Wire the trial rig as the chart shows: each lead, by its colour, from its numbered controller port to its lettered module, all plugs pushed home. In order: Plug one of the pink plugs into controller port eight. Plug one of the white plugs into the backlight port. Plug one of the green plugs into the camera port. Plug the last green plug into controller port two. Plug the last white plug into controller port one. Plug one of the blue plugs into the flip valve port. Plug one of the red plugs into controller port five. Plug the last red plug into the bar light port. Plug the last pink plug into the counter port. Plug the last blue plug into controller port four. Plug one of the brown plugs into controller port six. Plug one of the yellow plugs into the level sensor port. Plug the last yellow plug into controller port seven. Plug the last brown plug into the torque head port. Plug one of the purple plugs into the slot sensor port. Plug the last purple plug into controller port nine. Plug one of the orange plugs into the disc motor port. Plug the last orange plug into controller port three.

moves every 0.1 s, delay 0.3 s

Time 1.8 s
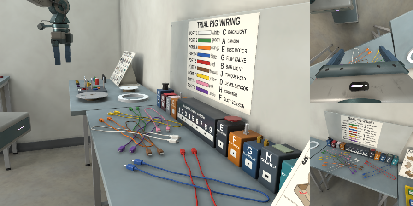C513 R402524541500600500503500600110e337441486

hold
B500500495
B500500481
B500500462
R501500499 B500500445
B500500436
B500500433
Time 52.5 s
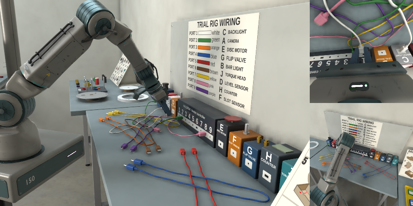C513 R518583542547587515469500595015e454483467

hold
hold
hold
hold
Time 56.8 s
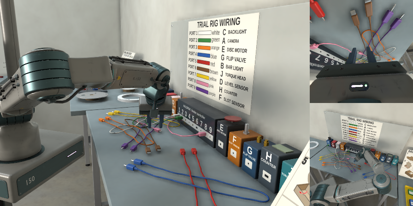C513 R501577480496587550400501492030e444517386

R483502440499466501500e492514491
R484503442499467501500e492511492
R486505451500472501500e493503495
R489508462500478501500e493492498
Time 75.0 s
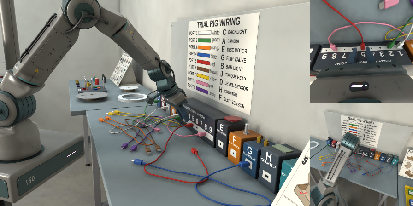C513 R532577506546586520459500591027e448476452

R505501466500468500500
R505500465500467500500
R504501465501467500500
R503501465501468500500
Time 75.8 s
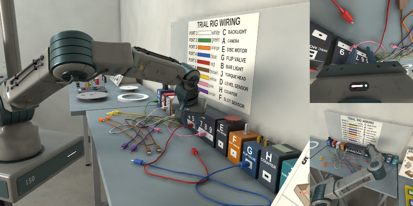C513 R535577479515587548404500529030e454507403

R502508478500480500500e510520503
R501509487499488499500e507513502
R501510493499493499500e504510501
R501508497e502505501
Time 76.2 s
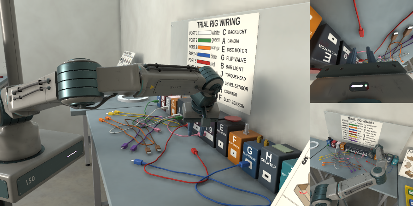C513 R536579465495586550401500490030e459521400

R500507499
hold
hold
hold
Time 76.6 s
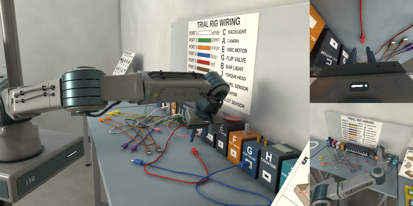C513 R536583463491587549402500481030e461526400

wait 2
R498509497500501501500
R496519495500502501500
R496522496500502500500
R498517498
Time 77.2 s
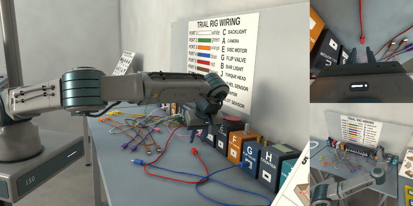C513 R536583463491587549402500481030e461526400

R500512500
R501508500
hold
hold
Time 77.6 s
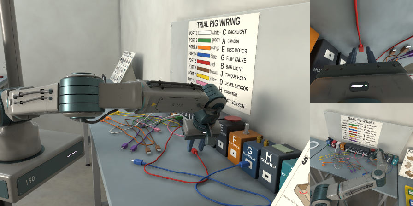C513 R535591461491587549401500483030e460529398

R500500500500500500470
hold
hold
hold
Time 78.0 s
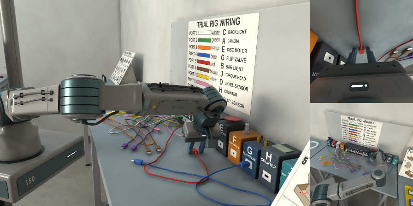C513 R535593461491587549401500483030e460530398

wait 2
R499491499
R498482500
R497472502500501500500
R495468507500502500500e495484500
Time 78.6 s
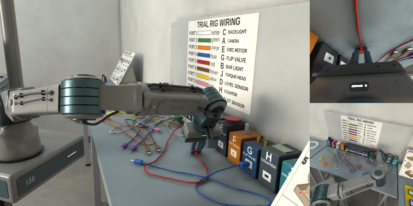C513 R535593461491587549402500483015e460530398

R493470517500505500500
R490478529500509500500
R487489543500513501500
R484497552501516501500
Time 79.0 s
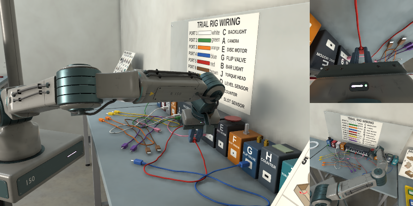C513 R534581463493587549401500485015e459524398

R483500557501517500500
R482500559500518500500e501472521
R482501560500518500500
R483501559500518500500
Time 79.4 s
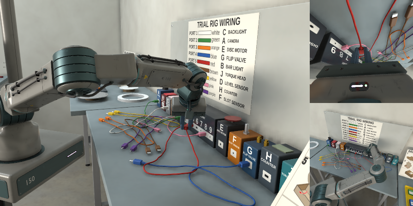C513 R528577482502587550400499505015e457515401

R483501558500518500500
R483500559500518500500
R484501559500518500500
R484500559500519500500
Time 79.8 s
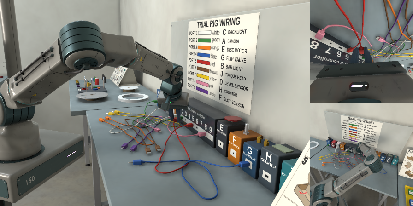C513 R521577507515587547405500530015e458502413

R483500558500519500500e488470573
R483500558500518500500e485477573
R484500558500518500500e483484573
R485499559500519500500e482491570
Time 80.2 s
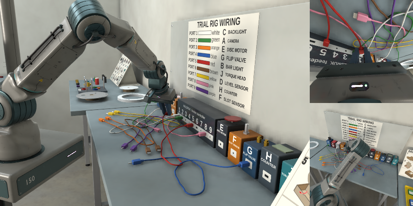C513 R515578532527587542416500554015e456486439

R484500559500519500500e483499566
R484500558500519500500e485506562
R484500558500518500500e487512558
R484501558500518499500e490518555
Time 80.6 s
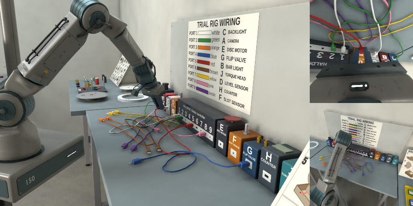C513 R508578556536587533433500574015e450479469

R487506554500517499500
R491510548500515500500
R498513537500511500500
R503513527500507500500
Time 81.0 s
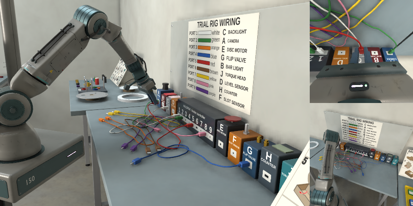C513 R502578581544587523455500589015e444483494

R508511515
R510508508501501500500
R508504503
R505501501
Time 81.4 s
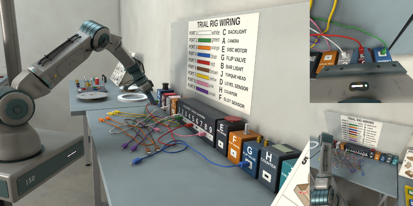C513 R501584595547587515468500595015e443495510

hold
R500500500
hold
hold
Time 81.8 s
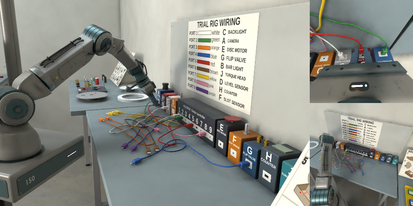C513 R504585597547587516468500595015e445499512

hold
R500499501
R501499503
R504499503
R506500503
R506499502
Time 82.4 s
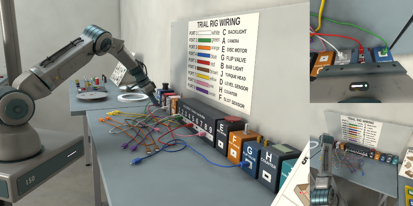C513 R504585597547587516468500595015e445499513

R505500502500500499500
R504501501
R505501502
R508501503
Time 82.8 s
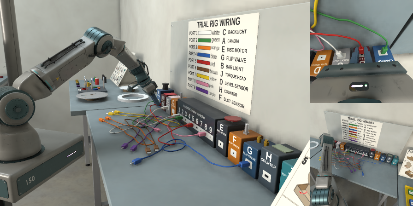C513 R506585598547587516468500595015e446501513

R511501504
R512501505
R512500505
hold
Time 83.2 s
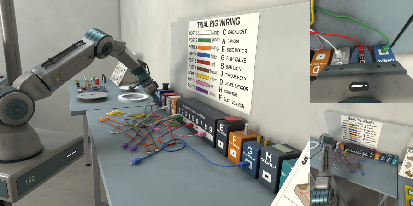C513 R508585598548587515469500595015e446503514

hold
R505501503
R501501501502499499514
R500501501501499499512
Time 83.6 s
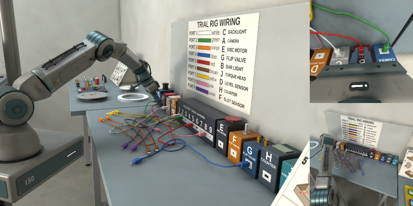C513 R509585599546587514469501595015e447505515

hold
hold
R499498499
R497495498
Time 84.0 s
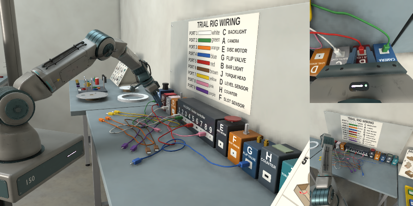C513 R509585599547587515469500595027e447504514

R494490497
R490485493500502500500
R489482487500505500500
R490483475500510500500
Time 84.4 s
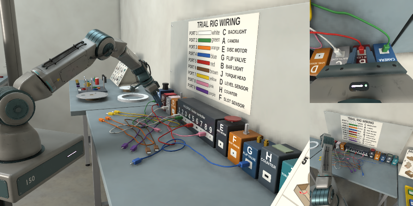C513 R509585599547587515468500595027e446503514

R493488462500515500503
R497494446500522500500e490474481
R500499436500528500500e491476480
R501502430499531501500
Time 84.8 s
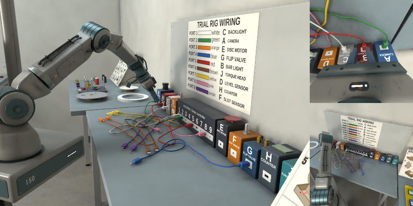C513 R504578593549587512475500597027e443495511

R501502427499532501500
R500502426499533501500
R500502427500533500500
R500502429499532500500
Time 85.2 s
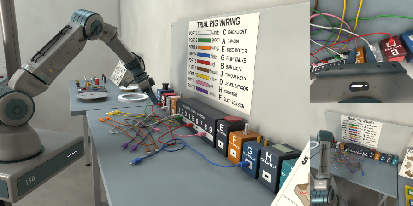C513 R504577568550586494512500599030e438484503

R499502433499530500500
R498504443499526501500
R499507455500520501500
R500509472500513500500
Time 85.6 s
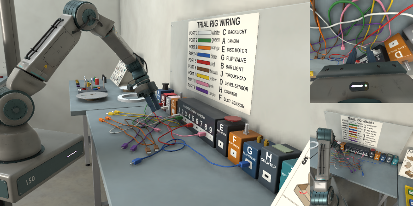C513 R504578538542586473555499583030e435477495

R500510485499507500500
R499509495e507504500
R499507499500501500500
R500503499
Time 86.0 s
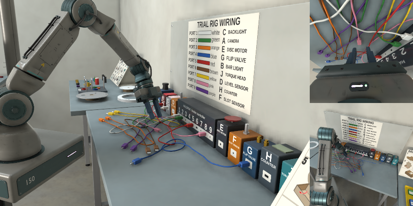C513 R504580519532587462577499563030e436475491

hold
hold
hold
hold
